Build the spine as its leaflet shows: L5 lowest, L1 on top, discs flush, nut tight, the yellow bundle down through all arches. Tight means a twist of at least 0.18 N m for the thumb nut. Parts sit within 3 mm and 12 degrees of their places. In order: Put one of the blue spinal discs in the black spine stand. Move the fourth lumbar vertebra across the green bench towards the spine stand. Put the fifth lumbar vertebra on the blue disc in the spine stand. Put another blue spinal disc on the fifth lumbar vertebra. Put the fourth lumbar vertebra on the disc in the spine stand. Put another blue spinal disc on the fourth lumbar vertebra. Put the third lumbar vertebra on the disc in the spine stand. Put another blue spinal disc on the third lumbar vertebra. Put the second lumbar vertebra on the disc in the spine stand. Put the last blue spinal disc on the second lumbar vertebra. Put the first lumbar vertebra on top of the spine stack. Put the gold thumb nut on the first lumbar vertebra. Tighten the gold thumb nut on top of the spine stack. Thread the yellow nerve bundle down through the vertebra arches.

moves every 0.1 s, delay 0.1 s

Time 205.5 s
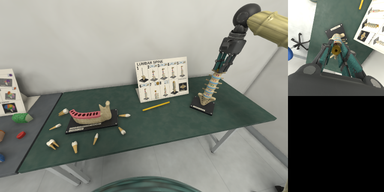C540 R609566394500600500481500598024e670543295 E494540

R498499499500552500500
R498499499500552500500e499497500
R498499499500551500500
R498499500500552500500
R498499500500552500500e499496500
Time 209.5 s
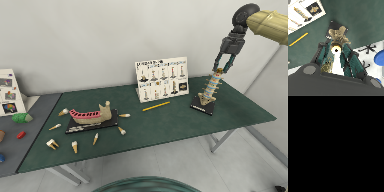C540 R609566394500600500594500466037e669538294 E494540

R500500499500448500500
R500500500500448500500e500504502
R499499500500448500500
R499499500500448500500
R500500500500448500500e501505502
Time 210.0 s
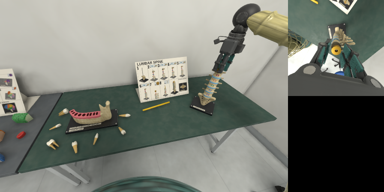C540 R609566394500600500580500560037e670540295 E494540

R500500500500448500500
R499500500500448501500
R499499499500448501500e501505501
R499499499500448500500
R500500500500448500500
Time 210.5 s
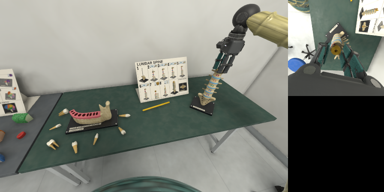C540 R609566394500600500505500600037e670543295 E494540

R500500500500449500500e501506501
R499499500500449500500
R499500500500448500500
R499499500500448501500
R499499500500448501500e501505501
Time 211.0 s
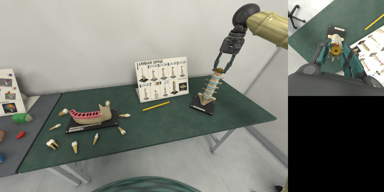C540 R609566394500600500415500552037e670544296 E494540

R499499500500448500500
R499500500500453500500
R499499500500472500500
R499499499500490500500
hold
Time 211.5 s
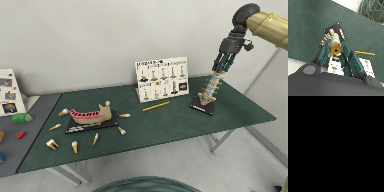C540 R609566394500600500403500474037e670545297 E494540

R499500500500501500462
hold
hold
hold
R499499499500505500500
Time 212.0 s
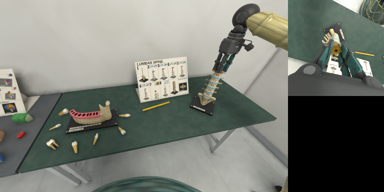C540 R609566394500600500404500471024e670545297 E494540

R499499499500523500500
R500499499500542500500e501500498
R499499499500551500500
R499499499500553499500
R499499499500552499500e500498499
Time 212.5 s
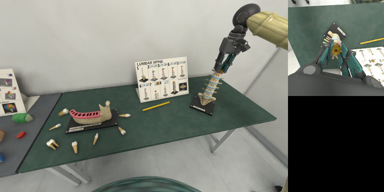C540 R609566394500600500403500523024e670545296 E494540

R499499499500552499500
R499499499500552499500
R499499499500552499500e500497498
R499499499500552500500
R498499499500552500500
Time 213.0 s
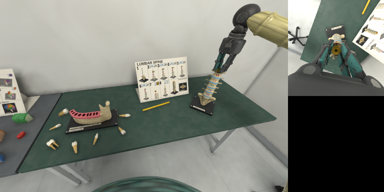C540 R610566394500600500465500594024e670543295 E494540

R498499499500552500500e499497500
R498499499500552500500
R498499499500552500500
R498499499500552500500e499497500
R498499500500552500500
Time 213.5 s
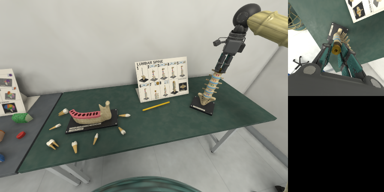C540 R609566394500600500559500581024e670541294 E494540

R498499500500552500500
R498499500500552500500e499496500
R498499500500552500500
R498499500500552500500
R498499500500552500500e499496499
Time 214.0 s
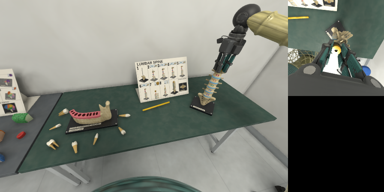C540 R609566394500600500600500496024e670539294 E494540

R498499500500552500500
R498499501500552499500e498496501
R498499501500552499500
R498499501500552500500
R499499501500552500500e499496499
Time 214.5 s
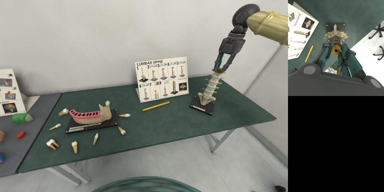C540 R609566394500600500553500415024e669537293 E494540

R499499500500552500500
R499499500500552500500
R499499500500552500500e499495499
R499499500500551500500
R499499500500536500500
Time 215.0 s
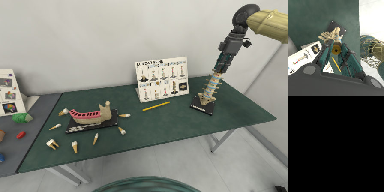C540 R609566394500600500459500409024e669534292 E494540

R499499500500516500500
hold
hold
R499499500500500500513
hold
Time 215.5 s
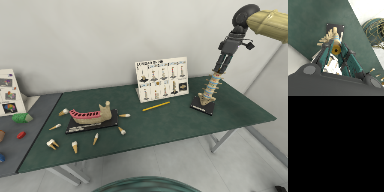C540 R609567394500600500431500427024e668533292 E494540

hold
hold
R499500500500499500500
R499500500500484500500
R499499499500464500500e501506503
